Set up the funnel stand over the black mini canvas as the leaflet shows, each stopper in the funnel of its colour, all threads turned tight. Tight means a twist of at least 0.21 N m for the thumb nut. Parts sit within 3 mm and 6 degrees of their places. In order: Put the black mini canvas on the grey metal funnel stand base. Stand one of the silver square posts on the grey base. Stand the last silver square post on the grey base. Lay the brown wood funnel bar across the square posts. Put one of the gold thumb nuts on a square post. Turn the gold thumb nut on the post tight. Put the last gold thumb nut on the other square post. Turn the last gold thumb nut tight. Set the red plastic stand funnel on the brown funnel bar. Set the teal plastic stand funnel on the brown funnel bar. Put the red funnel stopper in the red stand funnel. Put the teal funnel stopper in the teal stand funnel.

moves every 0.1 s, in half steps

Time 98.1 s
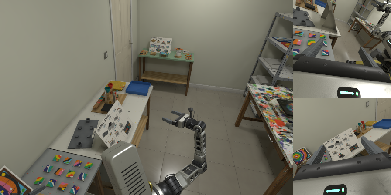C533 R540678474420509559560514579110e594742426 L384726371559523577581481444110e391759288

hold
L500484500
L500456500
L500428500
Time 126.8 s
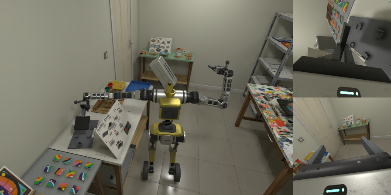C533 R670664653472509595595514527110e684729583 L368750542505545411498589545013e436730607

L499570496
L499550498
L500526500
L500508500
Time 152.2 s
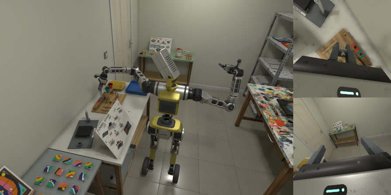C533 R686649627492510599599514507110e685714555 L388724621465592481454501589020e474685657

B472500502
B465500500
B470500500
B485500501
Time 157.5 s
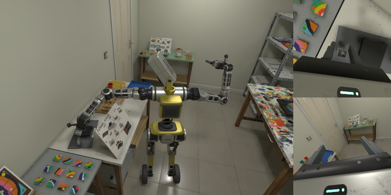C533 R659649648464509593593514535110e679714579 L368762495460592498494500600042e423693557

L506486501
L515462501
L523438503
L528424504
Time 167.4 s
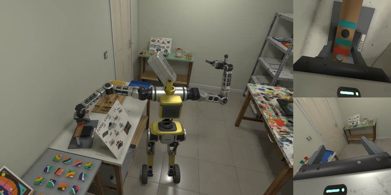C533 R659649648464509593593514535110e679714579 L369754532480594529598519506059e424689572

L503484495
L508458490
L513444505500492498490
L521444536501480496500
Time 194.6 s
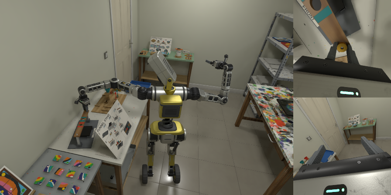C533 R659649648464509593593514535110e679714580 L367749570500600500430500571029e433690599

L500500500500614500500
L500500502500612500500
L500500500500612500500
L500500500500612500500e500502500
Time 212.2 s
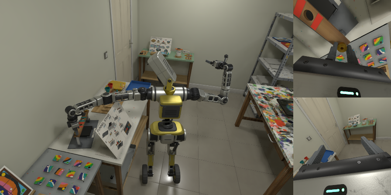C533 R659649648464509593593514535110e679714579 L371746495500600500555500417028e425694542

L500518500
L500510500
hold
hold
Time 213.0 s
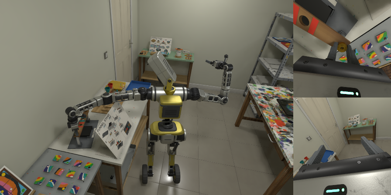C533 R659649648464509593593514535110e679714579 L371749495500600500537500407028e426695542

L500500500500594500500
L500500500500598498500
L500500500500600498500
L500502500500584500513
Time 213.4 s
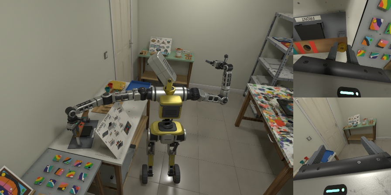C533 R659649648464509593593514535110e679714579 L371749495500600500467500406028e426695542

L502502500502508500500
L500500500502428500500
L500500500500390500500
L500500500498398500480
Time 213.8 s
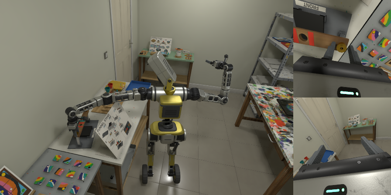C533 R659649648464509593593514535110e679714579 L371749495500600500515500401040e426695542

L500500502500476500500
L500500500500562500500
L500500500500604500500
L500500500500612500500
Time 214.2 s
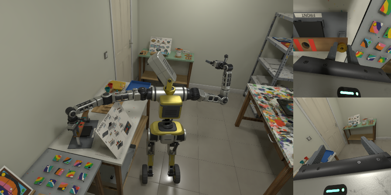C533 R659649648464509593593514535110e679714579 L371749495500600500473500404029e425695542

L500500500502612500500
L500500500502612500500
L502500500500614500500
L502500502500614500500
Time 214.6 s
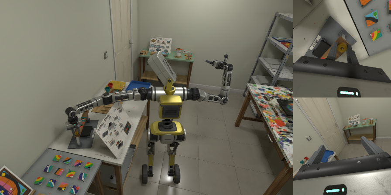C533 R659649648464509593593514535110e679714579 L371749495499600500410500456029e426695542

L500500502500612498500
L500500500500612498500
L502500500500612500500
L502500500500612500500
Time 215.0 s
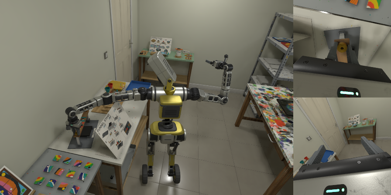C533 R659649648464509593593514535110e679714579 L371749495500600500407499537029e426695542

L502500500500612498500
L502500500500614498500
L502500500500614500500
L500500500500612500500
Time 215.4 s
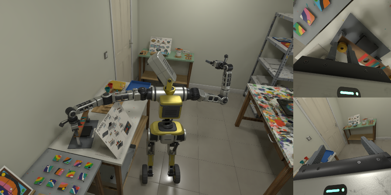C533 R659649648464509593593514535110e679714579 L371749495500600500466500594029e426695542

L500500500500612500500
L500500500500612500500
L500500500500612500500
L500500500500612500500
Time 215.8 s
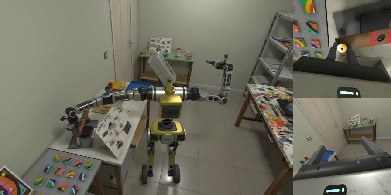C533 R659649648464509593593514535110e679714579 L371749495500600500537500593029e425695542

L502500500502612500500
L502500500502612500500
L502500500500614500500
L502500500500614500500
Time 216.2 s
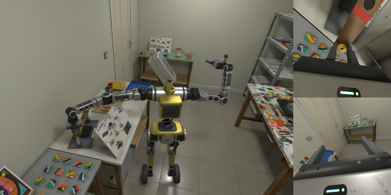C533 R659649648464509593593514535110e679714579 L371749495500600500594500535029e425695543

L502500500500612498500
L500500498500596498512
L502500498500520498500
L500500502500438500500
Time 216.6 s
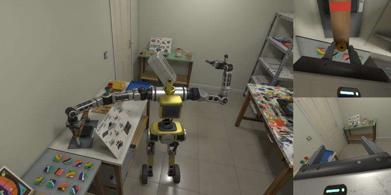C533 R659649648464509593593514535110e679714579 L371749494500600500599500488041e426695542

L500500502500396500500
L500500502500388500500
L500500500500388500500
L498500500500388500500
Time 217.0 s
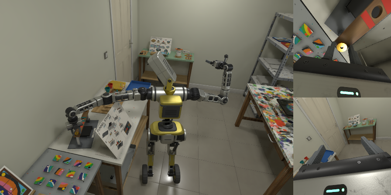C533 R659649648464509593593514535110e679714579 L371749495500600500583500556041e425695542

L500500500500386500500
L500500500500386500500
L500500500500388500500
L500500500500388500500
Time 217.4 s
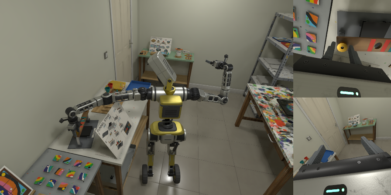C533 R659649648464509593593514535110e679714579 L371749495500600500513499599041e426695542

L500500500500388500500
L500500500498388500500
L500500500500388498500
L498500500500388500500
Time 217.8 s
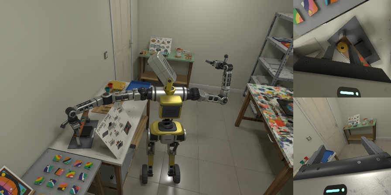C533 R659649648464509593593514535110e679714579 L371749495500600500428500569041e426695542

L500500498500388500500
L500500500500388500500
L500500500500388500500
L500500500500388500500
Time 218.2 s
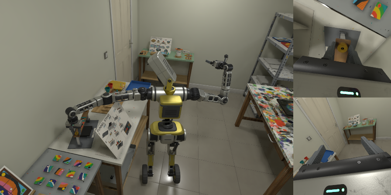C533 R659649648464509593593514535110e679714579 L371749495500600500400500493041e426695542

L500500500500388500500
L500500500500386498500
L500500500500386498500
L500500500500388500500
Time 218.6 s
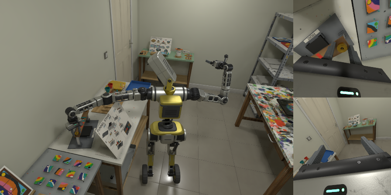C533 R659649648464509593593514535110e679714579 L371749495501600500439500421041e426695542

L502500500500388500500
L500500500500388500500
L500500500500388500500
L500500500500404500480
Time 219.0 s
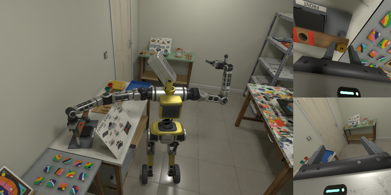C533 R659649648464509593593514535110e679714579 L371749495500600500507500400041e426695542

L500500500500480500500
L500500500500564500500
L500500500500604500500
L500500500500612500500
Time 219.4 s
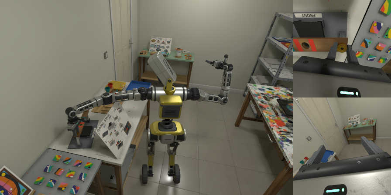C533 R659649648464509593593514535110e679714579 L371749495500600500473500404029e426695542

L500500500500612500500
L500500500500614500500
L500500502500614500500
L500500502500612500500
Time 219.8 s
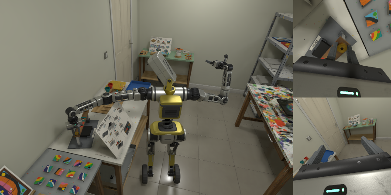C533 R659649648464509593593514535110e679714579 L371749495500600500410500456029e425695542

L500500502502612500500
L500500500502612498500
L502500500500612498500
L502500500500612500500
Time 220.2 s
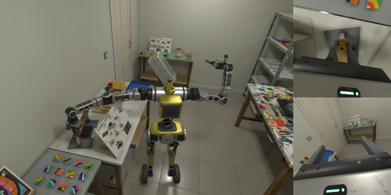C533 R659649648464509593593514535110e679714579 L371749495500600500407500537029e426695542

L502500500500612500500
L502500500500614500500
L502500500500614500500
L500500500500604498500
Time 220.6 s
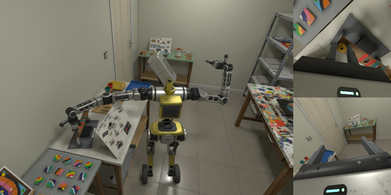C533 R659649648464509593593514535110e679714579 L371749495500600500465500594029e425695542

L500500500500566498500
hold
L502500500500504500500
hold
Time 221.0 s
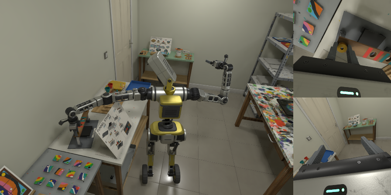C533 R659649648464509593593514535110e679714579 L371749495500600500484500599029e426695542

hold
L500500500500546500500
L500500500500592500500
L500500500500610500500
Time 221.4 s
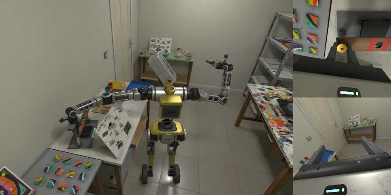C533 R659649648464509593593514535110e679714579 L371749495500600500527500596029e425695542

L500500500500612500500
L500500500502612500500
L500500500502612500500
L502500498500612500500
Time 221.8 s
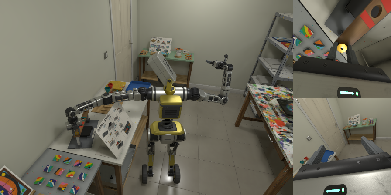C533 R659649648464509593593514535110e679714579 L371749495500600500584500554029e426695542

L502500498500612500500
L500500500500614500500
L500500502500598500513
L502500502500520500500
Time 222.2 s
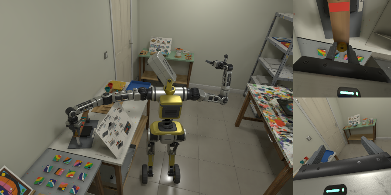C533 R659649648464509593593514535110e679714579 L371749495500600500597500475041e425695542

L500500500500436498500
L500500500500396498500
L500500500500388500500
L500500500500388502500
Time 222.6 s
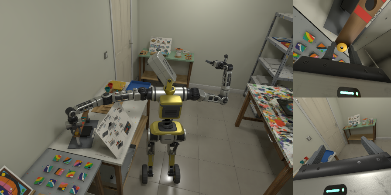C533 R659649648464509593593514535110e679714579 L371749495500600500588500548041e426695542

L500500500500388500500
L500500500500388500500
L500500500500388500500
L500500500500386500500
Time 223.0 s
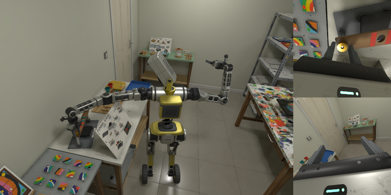C533 R659649648464509593593514535110e679714579 L371749495500600500524500597041e426695542

L500500500500386500500
L500500500500388500500
L500500500500388500500
L500500500500388500500
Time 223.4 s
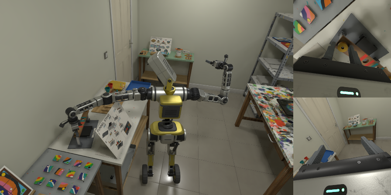C533 R659649648464509593593514535110e679714579 L371749495500600501443499582041e426695542

L500500500500388498500
L498500500500388498500
L500500500498388500500
L500500500498388500500
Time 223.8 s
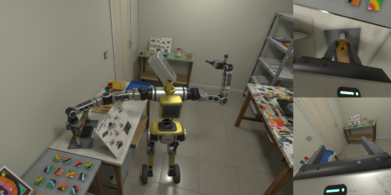C533 R659649648464509593593514535110e679714579 L371749495500600500403500524041e426695542

L500500500500388500500
L500500500500388500500
L500500500500388500500
L500500500500388500500
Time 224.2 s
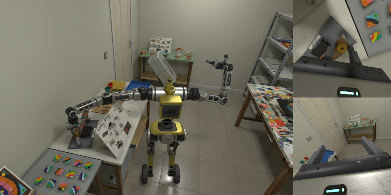C533 R659649648464509593593514535110e679714579 L371749495500600500417500444041e426695542

L500500500500388500500
L500500500500388500500
L500500500500388500500
L500500500500386500500
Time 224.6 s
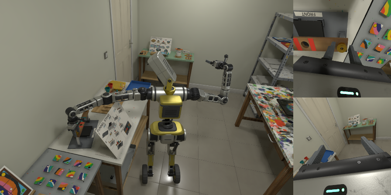C533 R659649648464509593593514535110e679714579 L371749495500600500496500400041e426695542

L500500500500402500480
L500500500500480500500
L500500500500564500500
L500500500500604500500
